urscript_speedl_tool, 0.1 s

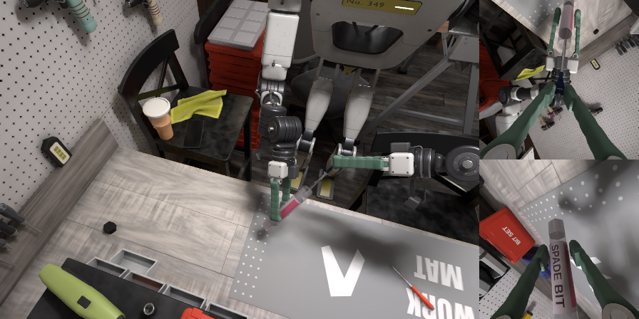R 100 777 351, -4 73 -69, 53 60 60, 38. L 240 592 406, -81 47 36, -59 -61 -53, 15. Camera 896, -2 82 58, 100 2 0

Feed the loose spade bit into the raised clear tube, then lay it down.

speedl(in_tool([0.000, 0.000, 0.000, 0.00, 0.00, 0.00]), a=5) # right
rq_move(189) # right
speedl(in_tool([0.096, -0.001, 0.103, 0.00, 0.00, 0.00]), a=5) # left
rq_move(255) # left
